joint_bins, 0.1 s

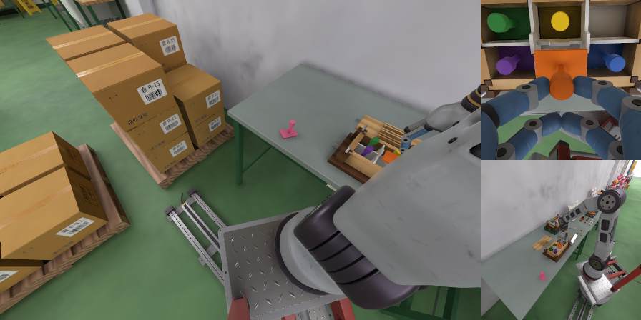R joints 65 8 128 0 44 81, 453 -351 159, 0 0 -100, -83 -56 0, 17, tips 19 -15 147, 18 17 147, -18 7 143, -18 -6 143. Torso joints 381. Base. Camera 292 175 519, 54 -12 -83, -21 -98 0

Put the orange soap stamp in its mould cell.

128 129 128 128 127 128 5 128 128 128 128 128 128 128 128 128 128 128 128 128 128 128 128
